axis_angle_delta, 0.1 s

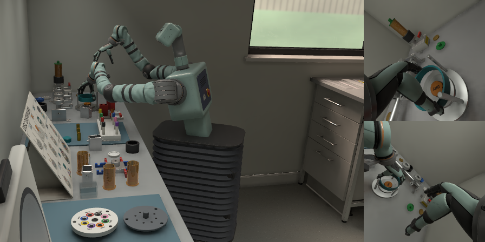R 639 -283 244, 0 0 -100, 87 50 0, 81, tips 13 -10 103, 18 89 104, 3 90 105. L 666 -115 70, 0 1 -100, -94 35 0, 81, tips 13 12 102, 18 -92 102, 3 -91 104. Base. Camera -341 1918 713, 20 -92 -32, -97 -24 6

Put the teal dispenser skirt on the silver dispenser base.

right position: 0.0 0.0 0.0; thumb: 0.0 0.0 0.0
left position: 0.0 0.0 -0.2; gripper: 7.6; thumb: -0.1 -0.7 0.1; index: -0.1 1.1 0.3; middle: 0.0 0.4 0.1
base: 0.0 0.0 0.0
